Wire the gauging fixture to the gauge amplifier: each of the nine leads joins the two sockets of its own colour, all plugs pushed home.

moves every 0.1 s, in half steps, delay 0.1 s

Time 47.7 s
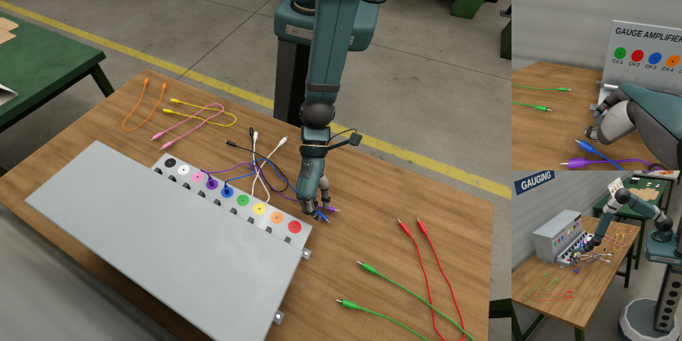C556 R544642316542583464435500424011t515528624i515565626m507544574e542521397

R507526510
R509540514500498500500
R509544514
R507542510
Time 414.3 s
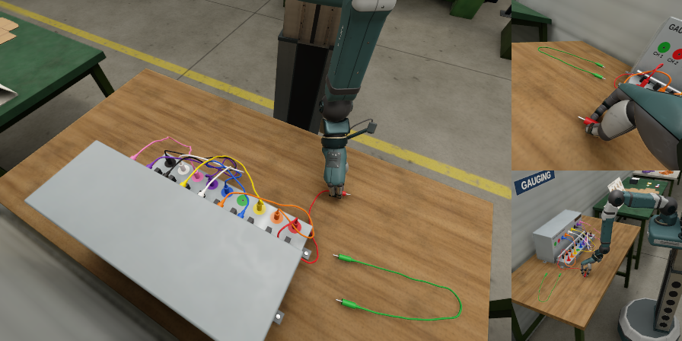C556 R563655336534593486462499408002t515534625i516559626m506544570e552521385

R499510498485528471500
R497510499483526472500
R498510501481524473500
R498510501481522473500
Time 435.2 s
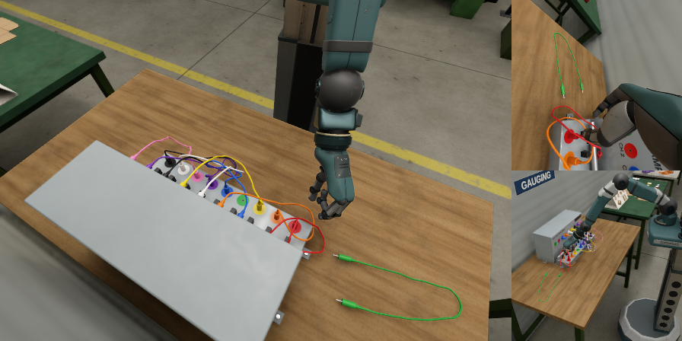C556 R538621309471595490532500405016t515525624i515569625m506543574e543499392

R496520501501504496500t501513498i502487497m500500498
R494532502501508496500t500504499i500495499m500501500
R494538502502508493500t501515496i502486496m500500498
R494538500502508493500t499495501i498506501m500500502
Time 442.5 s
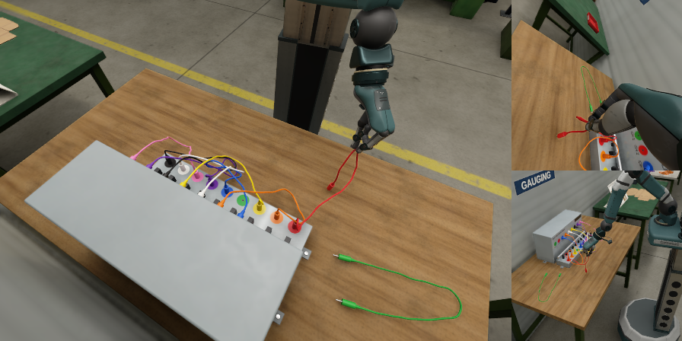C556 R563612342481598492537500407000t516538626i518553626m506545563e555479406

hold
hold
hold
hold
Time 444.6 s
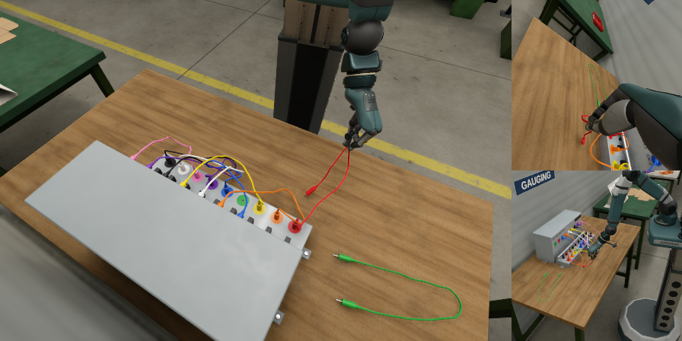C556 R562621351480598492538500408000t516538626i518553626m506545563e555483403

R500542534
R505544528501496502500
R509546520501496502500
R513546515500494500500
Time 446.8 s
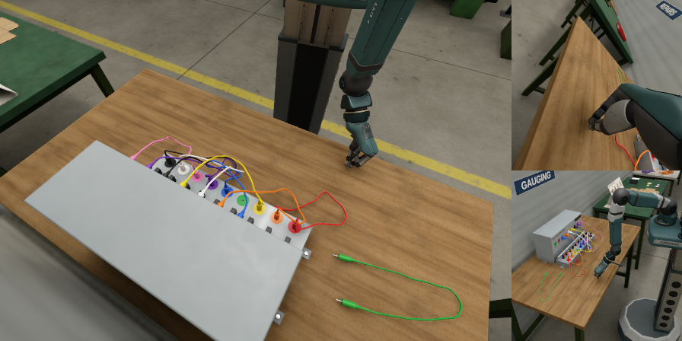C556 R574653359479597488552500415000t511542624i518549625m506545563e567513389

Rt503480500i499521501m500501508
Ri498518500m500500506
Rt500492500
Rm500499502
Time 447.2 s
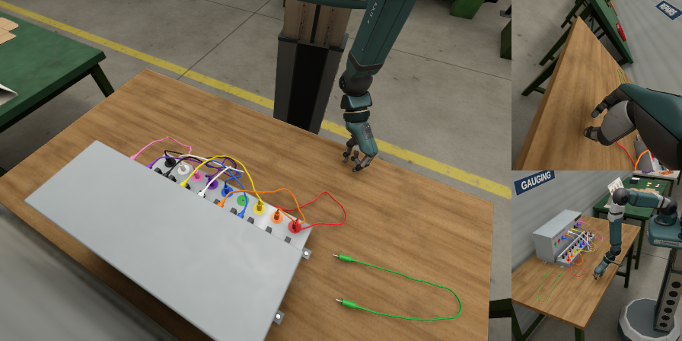C556 R574653359479597488552500415016t514525624i517568626m506545572e567513389

Ri499500500
R503494501
R503486503t501501500
R505476503500498500500
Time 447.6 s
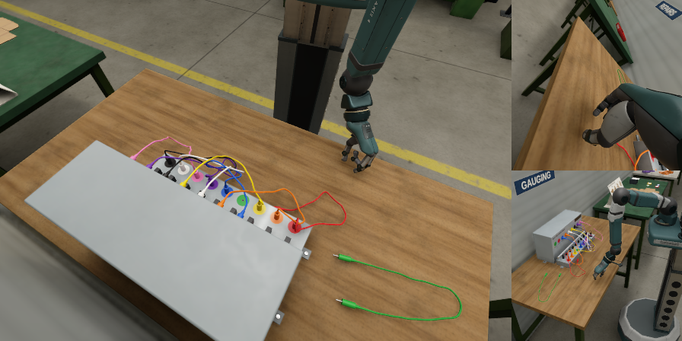C556 R575652359479597488552500415019t514523624i515571626m506544574e567512389

R508468504
R503464503
R496464501
R484464497500504500500
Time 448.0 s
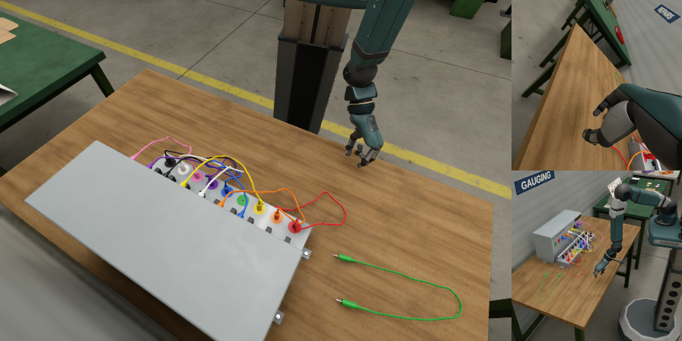C556 R575646360479597487553500415018t515524624i515571626m506544574e567506391

R473466494500508500500
R468470491500508500500
R470474493500508500500
R477482495
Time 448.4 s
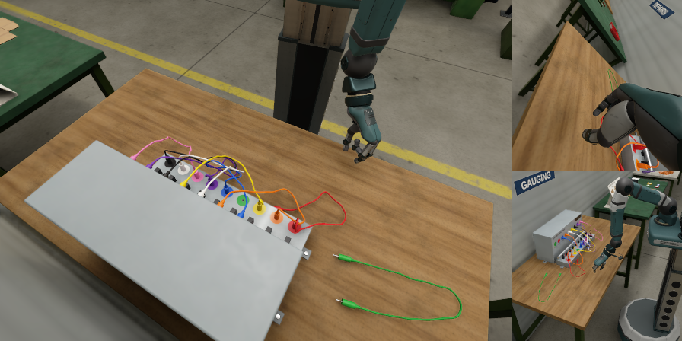C556 R570639358479597488549500413018t515524624i515571626m506544574e563500394

hold
hold
R500500500500500500500
hold
R496502493t500504500i500494500
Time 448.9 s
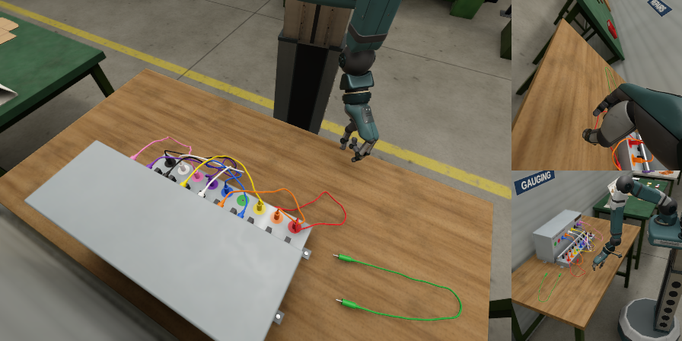C556 R568637358479597489548500412018t515524624i515571626m506544574e561497394

R489506478500504500500
R480510462500506500500t500504500i500494500
R473514448500506500500t500504500i500494500
R469516441499506503500i500494500
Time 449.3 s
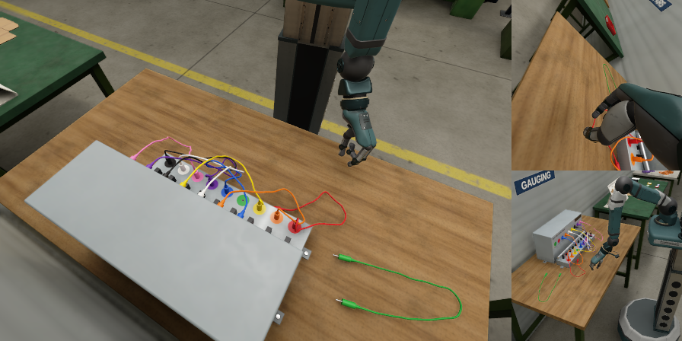C556 R566639353478597489545500411011t515528624i515565626m506544574e560499393

R466518439499508503500t500503500i501494500
R466516437498508501500t500503500i501494500
R467516437498508501500t500504500
R468516439499506503500t500504500
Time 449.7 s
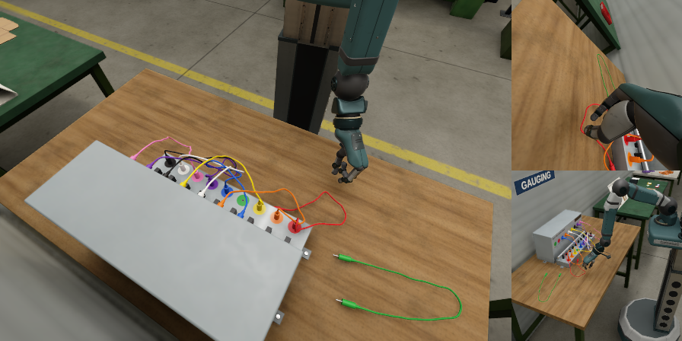C556 R559643340477597490540500408004t516531624i516557626m506544574e555504390

R467520443501506502500t500504500
R470522451t500504500
R476528464498504501500t500501500i500498499
R480532475t500504499i501494498m500500499
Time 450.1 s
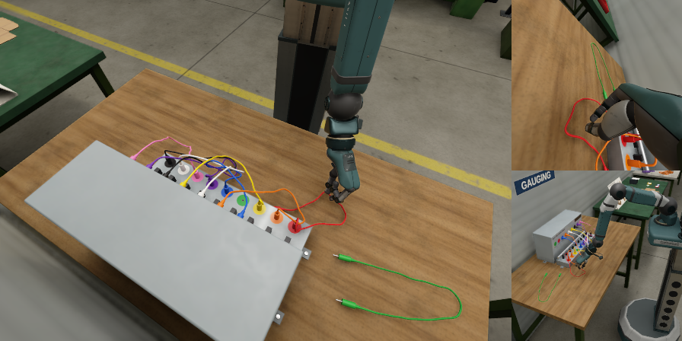C556 R553647329475597491537501407000t516536624i516556626m506544574e551511388

R482534483498502501500t499501499i500498499m500500501
R485532486t500505499i501496499m500500499
R488526489499500503500t500508497i501493497m500500497
R489518499t501509497i501491497
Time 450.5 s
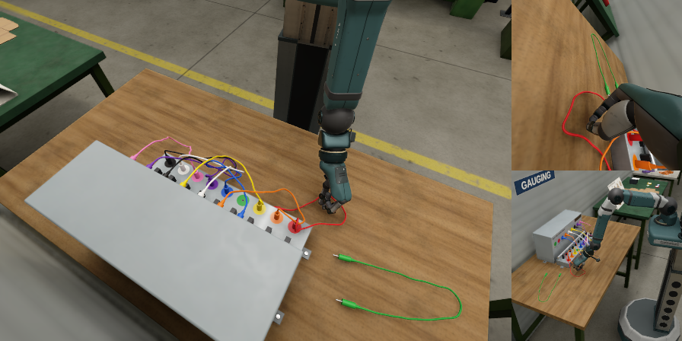C556 R550654325475596491535500407000t515539623i517552624m506544574e549518385

R490508514500502500500t500505498i500496498m500500497
R489502531t500499500i500501500m500500497
R487500544500504500500i500501500m500500497
R485500551i500499500m500500497
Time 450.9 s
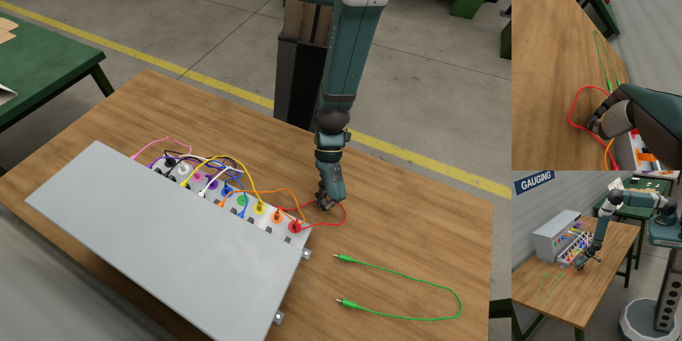C556 R548655328474596491535500406000t515540623i517551624m506544570e548520385

R485500553500504500500t501505499i501495499
R488500554t501509498i501491497m500500498
R496500554m500500497
R504500553500498500500t500498501i499505501m500500503
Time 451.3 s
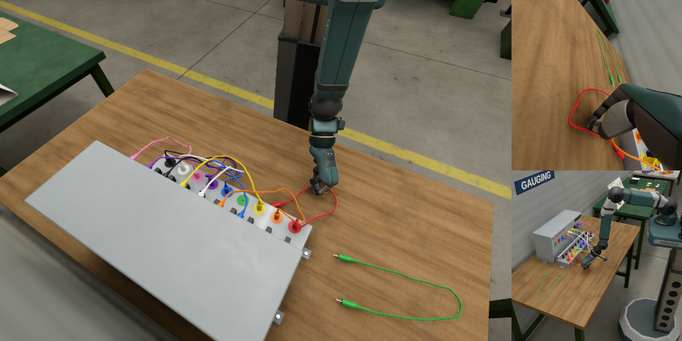C556 R545655340474596491533500405000t515540623i517551624m506544566e546517386

R511500553t500498501
R515500554500496500500
R517502553500496500500m500500502
R523502547500494500500m500500502
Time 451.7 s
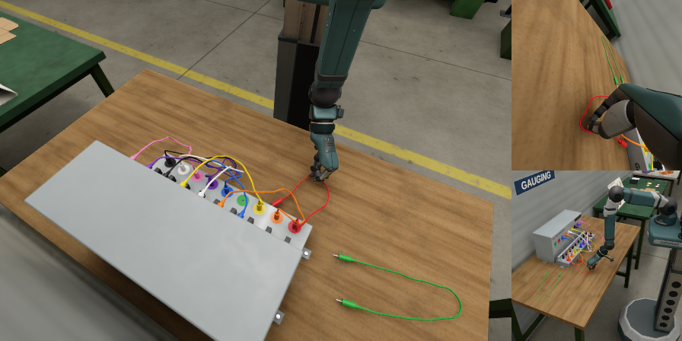C556 R547655351474596490535500406000t515538624i516555625m506544570e547516386

R534502540502490499500m500500502
R544502532503488501500m500500502
R551502528502486499500m500500502
R554502525500486500500m500500502
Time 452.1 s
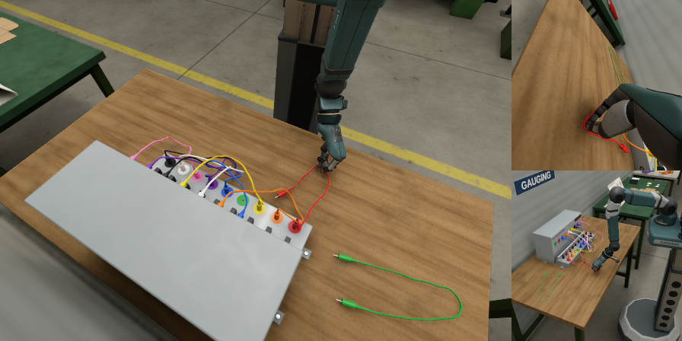C556 R554655358474596489541500409000t515538624i516556625m506544572e552515386

R556502524500486500500m500500502
R551502522500486500500
R541502518502490499500
R527500506502494499500
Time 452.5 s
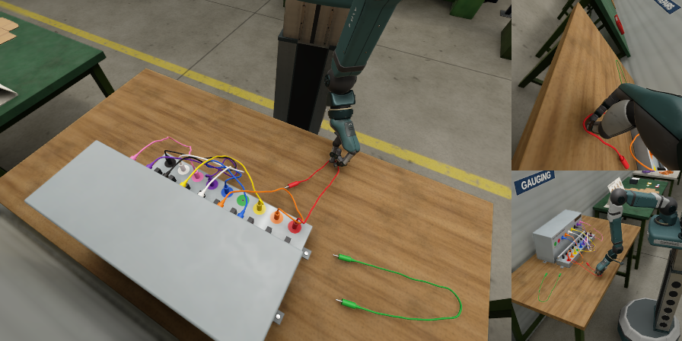C556 R565655363476596486550500413000t515538624i516556625m506544574e560515387

R507498489
R492492473500504500500i500499500
R478480465500508500500
R470466465500510500500
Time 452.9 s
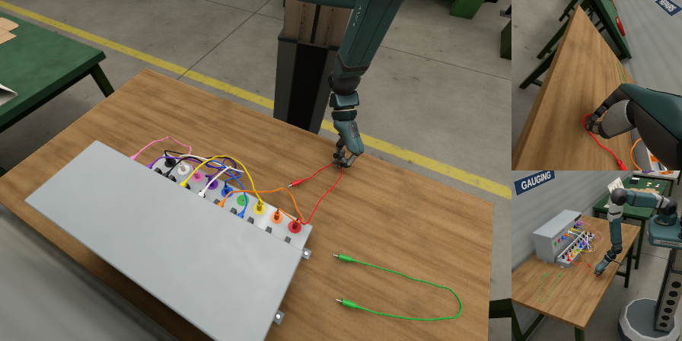C556 R565654360476596487549500413000t515538624i516556626m506544574e561515388

R465456469500510500500
R460452473500510500500
R461452475500510500500
R463456476500510500500
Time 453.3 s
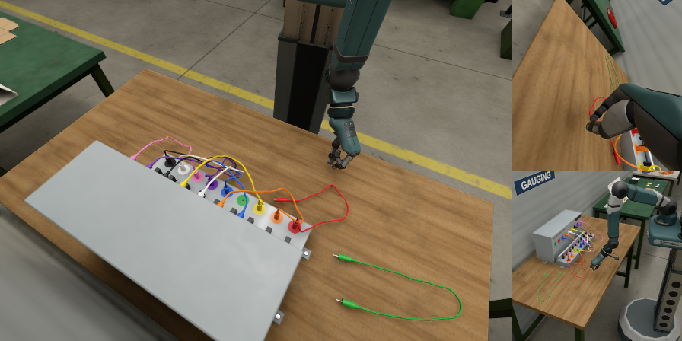C556 R558645354475596488543500410000t515538624i516555625m506544574e556507389

R471464480
R479476488500504500500
R490490495
hold
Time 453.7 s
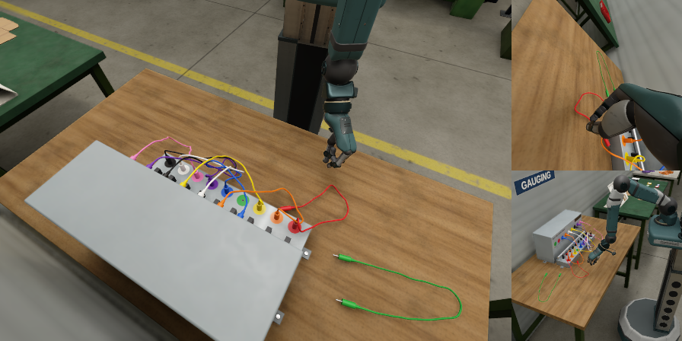C556 R553639351475596490539500408000t515538624i516555625m506544574e551500392

hold
hold
R494506489498500501500t500491500i499510500
R490512476499498503500
R488520462497498505500t500492500
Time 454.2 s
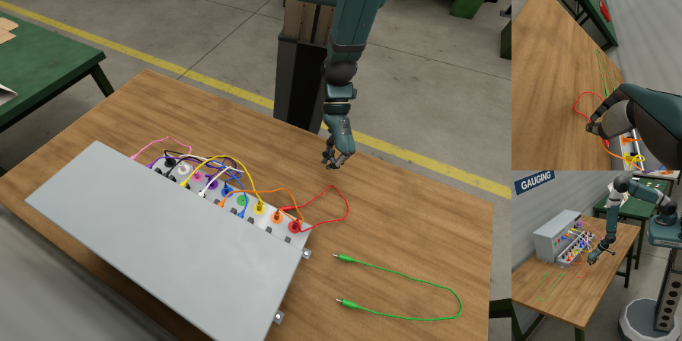C556 R552640349474596489539500408002t515535624i516559625m506544574e551500392

R486526454497498505500
R484528450497496505500
R484528450497496505500
R483526453495496506500
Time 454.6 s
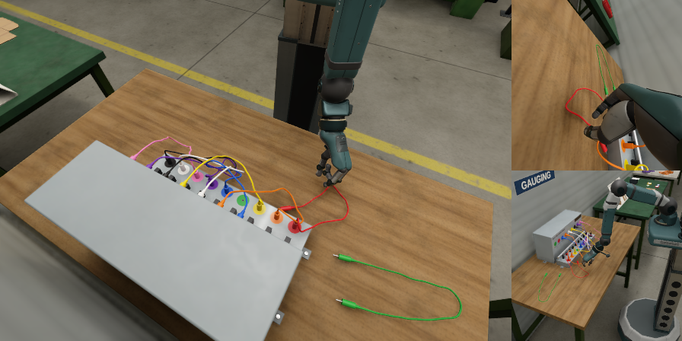C556 R549645340471595487541500409010t515529624i515565625m506544574e549506389

R483528459495496506500
R482526468497498505500
R480524477497498505500
R478524484495498506500
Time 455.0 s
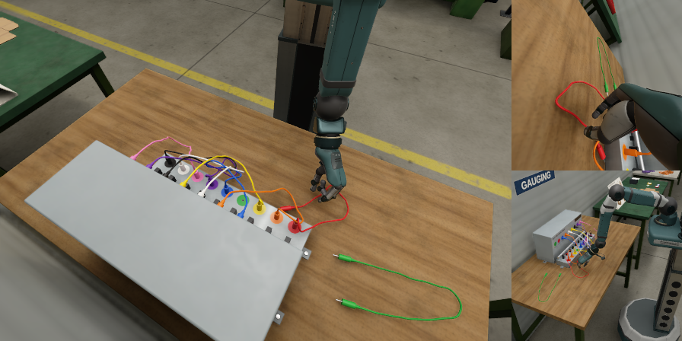C556 R545650332467593485543500410010t515529624i515565625m506544574e547514387

R479524488495498506500
R482520489497498505500
R485516492499498504500
hold
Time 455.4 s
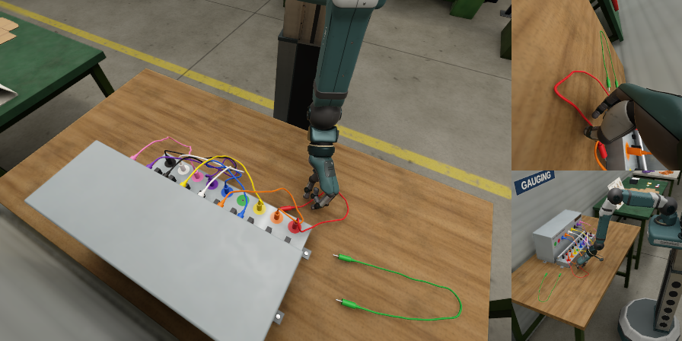C556 R541655329464592482544500410010t515529624i515565625m506544574e545520385

hold
hold
Rt500505500i500495500
hold
Rt500505500i500494500
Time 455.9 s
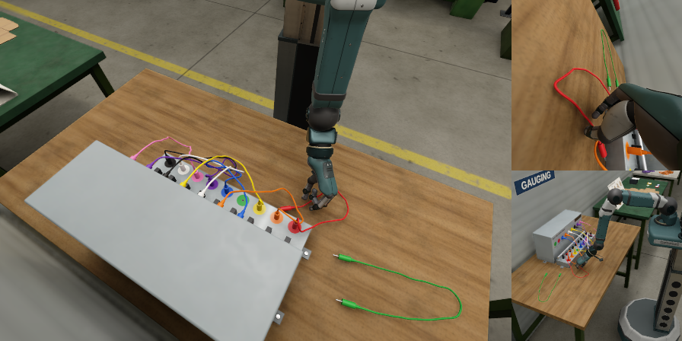C556 R541655329464591482545500410008t515531624i515563626m507544574e545520385

Rt500505500i501493500
Rt500504500i501493500
Rt500504500i501492499
R499504503t500504500i501492499
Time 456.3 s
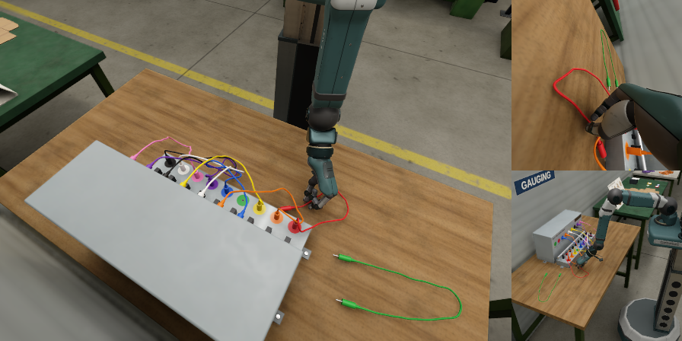C556 R541655328464591482545500410000t515537624i516558627m506544574e545520385

Rt500504500
R498504507501502497500t500505500i501493498
R496504514503506495500t500505500i501492498
R491504524503512491500t500506500
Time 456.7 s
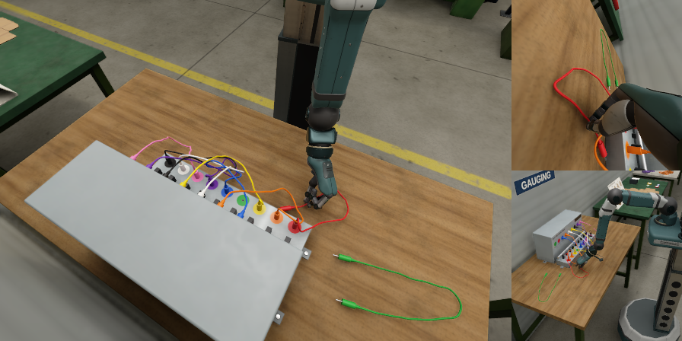C556 R541655329464592482543499410000t515540625i516554626m506544574e544520385

R487504531505518488500t500503499i501495499
R486504536504520486500t501507497i502489497m500500499
R487504538503522484500t502511496i503484495m500500497
R487504540503522484500t502513495i503483494
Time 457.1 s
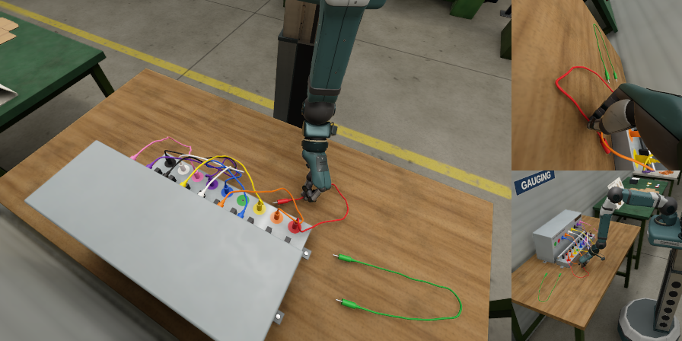C556 R539655335471595488532498405000t515542625i516554626m506544574e543519386

R490504541505522484500m500500497
R494504540505520484500m500500497
R494504542503520484500m500500497
R498504540504520486500m500500497
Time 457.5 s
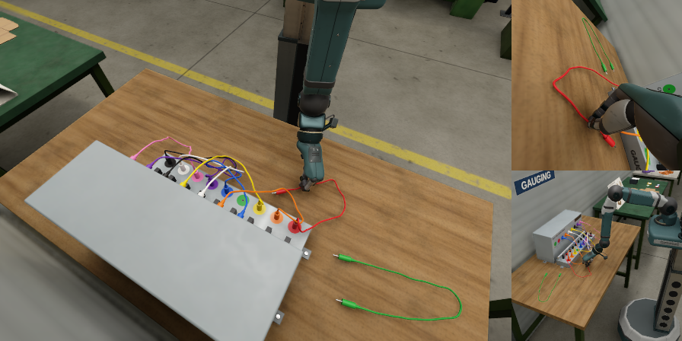C556 R538655343480598493518497402000t515544624i518553626m507544570e541517386

R502504539506520486500m500500497
R506504538506518486500m500500497
R510504539504518486500m500500497
R511504534504516486500m500500497
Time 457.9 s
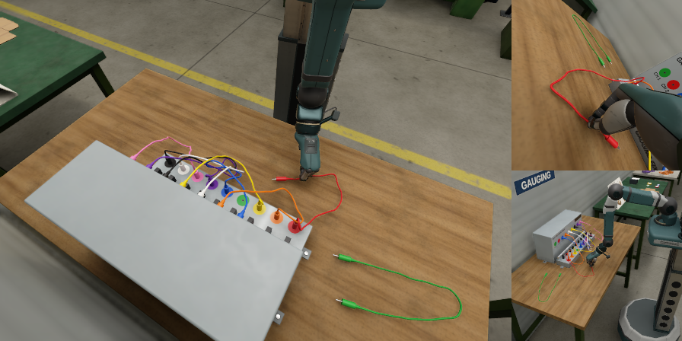C556 R538655350489599498504498400000t515544624i518553626m507544566e540515387

R511504528503512489500
R509504520502508493500m500501498
hold
hold
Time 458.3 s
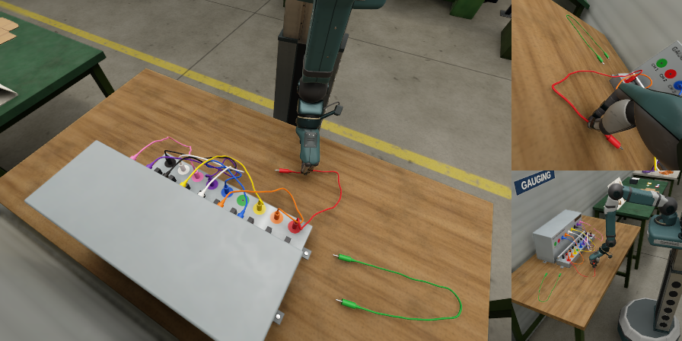C556 R541655355496600499496499400000t515544624i518553626m507544563e540515387

hold
R501502504t501509496i501487495m500500501
R501498504t501499499i500498498m500499505
R501490502t500489500i498510500m500499509
R498482501t501487500i498516500m500501508
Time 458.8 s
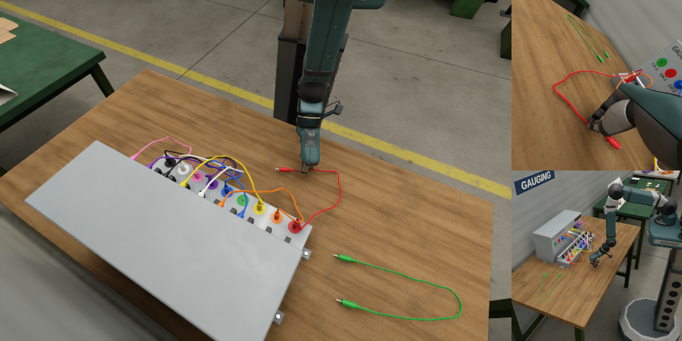C556 R541655355496600500496500400000t514540624i517550625m507544566e540514387

R489474499501498502500i498513500m500500506
R477474499500496506500i499508499m500500502
R460476500499496511500i499503500m500500501
R446482500500496513500m500499501
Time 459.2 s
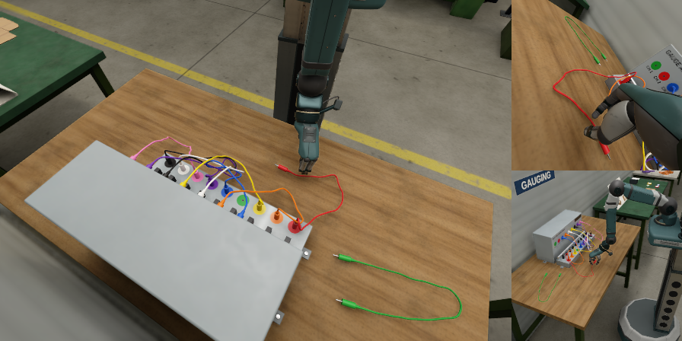C556 R538650355493600500498500400011t515529624i515565625m507544573e539510388

R439482498500496513500i500501500
R439484498500496513500
R445486499502496512500
R456490499501498510500
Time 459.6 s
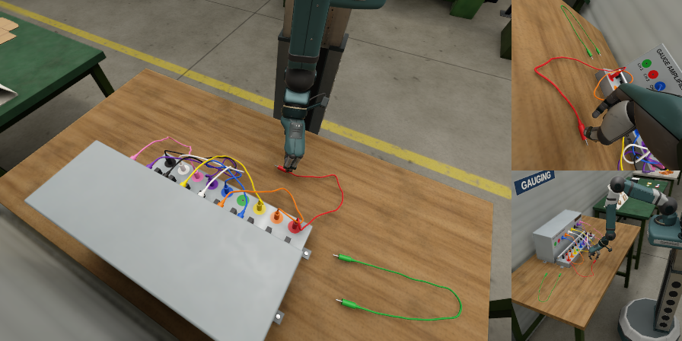C556 R525647355484599500501500400012t515528624i515566625m507543574e532507390

R473494500
R490498501
hold
hold
R498502501499506496500
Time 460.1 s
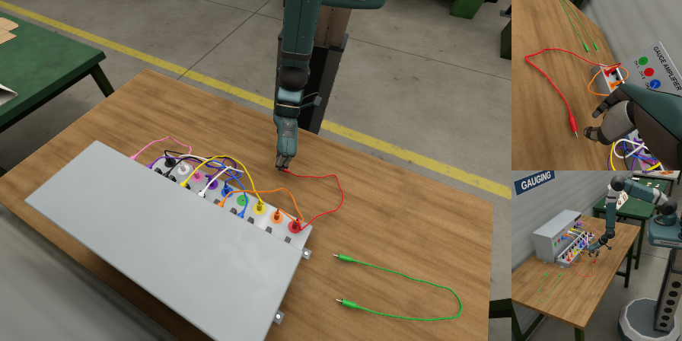C556 R521645355481598500501500400012t515528624i515566625m507543574e529505392

R498504501497514490500
R499506503497520484500
R499508503496526482500
R499510503496528480500
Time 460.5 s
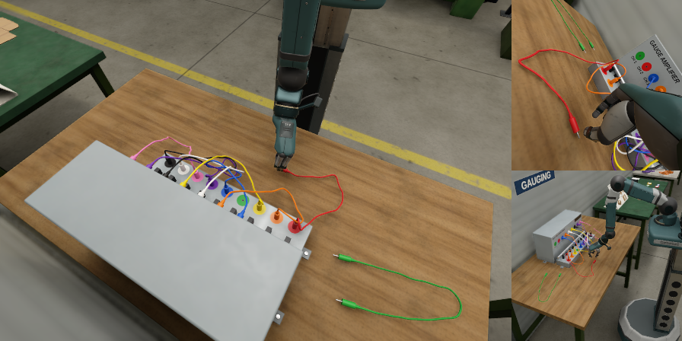C556 R521646355487599500493499400012t515528624i515566625m507543574e528506392

R499510503493530479500
R499510504493530479500
R500512506493530479500
R497512505496528480500
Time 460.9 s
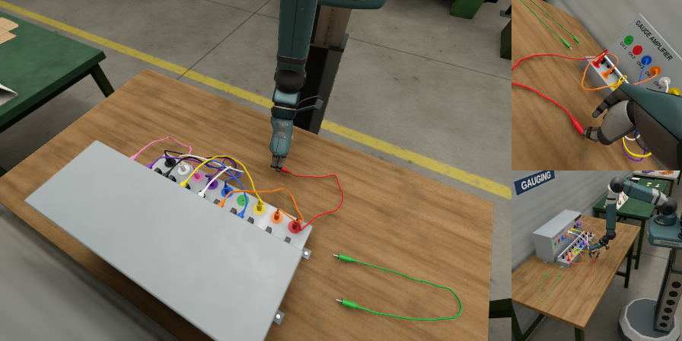C556 R521648356501600497472498404012t515528624i515566625m507543574e526508391

R497514503496528480500
R497520503495524485500
R499526503496518489500
R499524503498510494500
